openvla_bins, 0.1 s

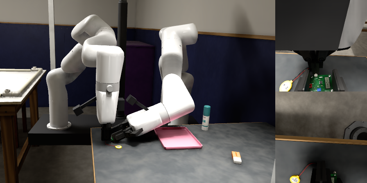R -106 139 884, -6 97 23, -26 -24 94, 0. L -66 141 905, -91 38 -14, -25 -25 94, 39. Camera 381, 4 -97 -24

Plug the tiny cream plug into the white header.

126 128 127 128 128 129 9 129 129 127 128 127 127 0
